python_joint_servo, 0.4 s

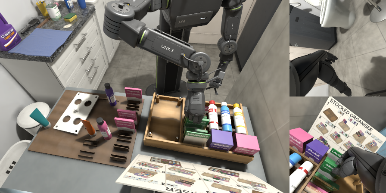R joints 101 40 -114 99 55 -65 102, 605 -178 921, 8 14 -99, 89 -45 1, 0, tips 13 31 105, 13 50 105, 5 37 60, -8 34 53, -18 33 48. L joints 13 14 -107 22 65 -54 136, 83 319 391, -47 -15 -87, 25 -97 3, 81, tips 13 10 103, 18 -89 104, 3 -90 105, -11 -90 102, -24 -88 86. Torso joints 682. Base. Camera 853 -417 1428, -62 12 -78, 24 97 -4
right.servo_j([1.769, 0.697, -1.993, 1.736, 0.966, -1.126, 1.780])
right.gripper.move(0.000)
right.move_thumb(0.013, 0.031, 0.105)
right.move_index(0.013, 0.050, 0.105)
right.move_middle(0.005, 0.037, 0.060)
right.move_ring(-0.008, 0.034, 0.053)
right.move_little(-0.018, 0.033, 0.048)
left.servo_j([0.235, 0.240, -1.870, 0.378, 1.136, -0.948, 2.377])
left.gripper.move(0.081)
left.move_thumb(0.013, 0.010, 0.103)
left.move_index(0.018, -0.089, 0.104)
left.move_middle(0.003, -0.090, 0.105)
left.move_ring(-0.011, -0.090, 0.102)
left.move_little(-0.024, -0.088, 0.086)
torso.move(0.682)
base.move(0.000, 0.000, 0.000)

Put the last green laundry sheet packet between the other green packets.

right.servo_j([1.731, 0.691, -1.999, 1.729, 0.926, -1.111, 1.807])
right.move_thumb(0.013, 0.035, 0.103)
right.move_index(0.013, 0.046, 0.104)
left.servo_j([0.236, 0.241, -1.870, 0.381, 1.134, -0.948, 2.380])
